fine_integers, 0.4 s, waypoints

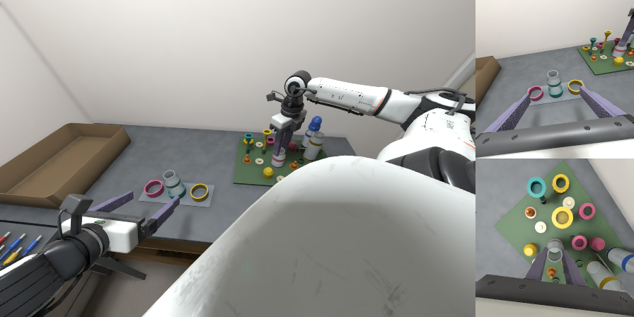R 321 -524 94, 0 0 -100, -18 -98 0, 37. L 458 -65 132, 48 -66 -57, -81 -59 0, 128. Base. Head -47 45. Camera 125 -59 528, 48 -51 -71, -73 -68 0
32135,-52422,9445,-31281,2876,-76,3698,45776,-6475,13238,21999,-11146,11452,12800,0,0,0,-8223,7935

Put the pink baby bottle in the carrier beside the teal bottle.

33396,-51229,15079,-31271,2879,-80,3198,45776,-6474,13238,22000,-11146,11452,12800,-19,3,-1,-8203,7930
